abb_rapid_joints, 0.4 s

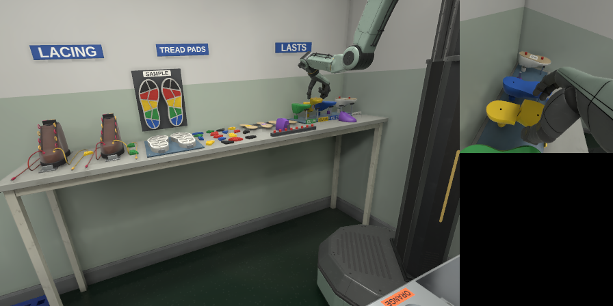R joints 49 17 83 -38 -89 100, 362 -514 973, 19 -24 -95, -82 -57 -2, 75, tips 20 9 149, 31 102 150, 8 103 150, -14 49 79. Torso joints 826. Base. Camera 292 1084 1111, 38 -87 -31, -92 -38 -7
MoveAbsJ [48.6,17.1,83.5,-37.6,-88.5,99.9], vmax, fine, tool0;
g_MoveTo 74.7;
Set_thumb [19.7,8.9,148.5];
Set_index [31.2,102.4,149.8];
Set_middle [8.0,103.0,150.0];
Set_ring [-13.5,48.6,78.8];
Set_torso [826.3];
Set_base [0.0,0.0,0.0];

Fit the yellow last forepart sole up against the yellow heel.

MoveAbsJ [48.8,20.1,81.7,-42.6,-90.3,92.6], vmax, fine, tool0;
g_MoveTo 74.0;
Set_thumb [19.5,9.7,148.5];
Set_index [31.2,103.0,149.8];
Set_middle [8.0,103.4,149.9];
Set_ring [-13.6,48.7,79.0];
